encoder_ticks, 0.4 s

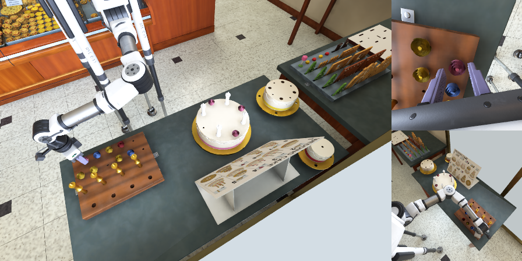R joints 15 84 101 93 97 81 -27, 495 -467 69, 1 2 -100, -99 -14 -1, 40. Torso joints 686. Base. Camera 1110 -323 825, -42 35 -84, 68 73 -3
2221,3004,3195,3102,3148,2969,1739,40,686,0,0,2048

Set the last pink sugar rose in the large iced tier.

2221,2988,3213,3097,3168,2948,1738,34,686,0,0,2048
